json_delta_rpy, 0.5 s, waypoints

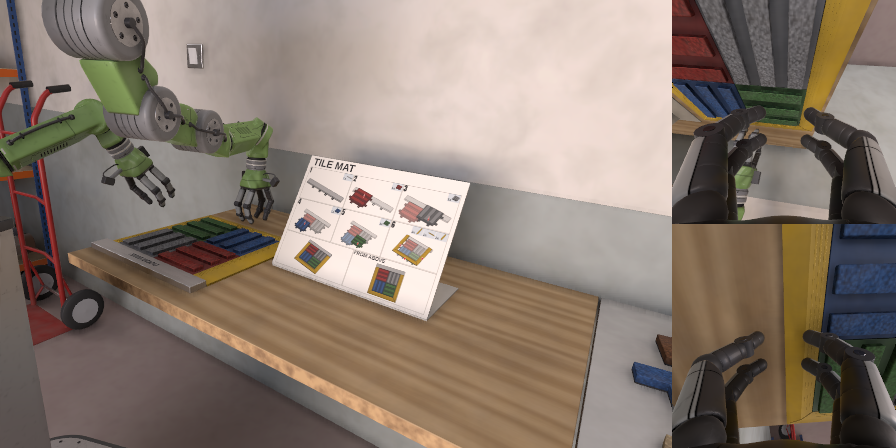R 629 -219 823, -5 2 -100, -94 34 5, 42, tips 18 -29 147, 18 29 147, -18 29 146, -18 -29 147. L 442 -25 906, 46 -28 -84, 37 92 -11, 42, tips 18 29 146, 18 -28 147, -18 -29 147, -18 29 147. Base. Camera -549 -751 1227, 93 21 -31, 24 -97 6

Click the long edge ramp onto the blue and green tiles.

{"right": {"position": {"x": -3.9, "y": 0.1, "z": 17.6}, "rotation": {"roll": -0.2, "pitch": -3.4, "yaw": 0.0}, "grip": 0.50, "thumb": {"thumb_x": 0.0, "thumb_y": -12.4, "thumb_z": 0.0}, "index": {"index_x": 0.0, "index_y": 12.3, "index_z": 0.0}, "middle": {"middle_x": 0.0, "middle_y": 12.9, "middle_z": 0.0}, "ring": {"ring_x": 0.0, "ring_y": -12.4, "ring_z": 0.0}}, "left": {"position": {"x": -0.5, "y": 0.1, "z": -0.1}, "grip": 0.34, "thumb": {"thumb_x": 0.0, "thumb_y": 0.0, "thumb_z": -0.1}, "index": {"index_x": 0.0, "index_y": -0.3, "index_z": 0.1}, "middle": {"middle_x": 0.0, "middle_y": -0.3, "middle_z": 0.1}, "ring": {"ring_x": 0.0, "ring_y": 0.3, "ring_z": 0.1}}, "base": {"forward": -0.1, "left": -0.2, "turn_left": 0.0}}
